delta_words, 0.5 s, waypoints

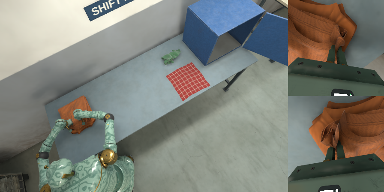R -756 1478 424, -13 98 17, -85 -2 -53, 8. L -902 1477 341, -10 98 18, -84 1 -54, 8. Base. Camera 1547, -10 92 39, 99 11 0

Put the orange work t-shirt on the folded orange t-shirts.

R right 2 down 4 away 1 tipnear 1 tipright 1 open 13 L left 2 down 4 near 1 tipnear 1 open 40 B500500500
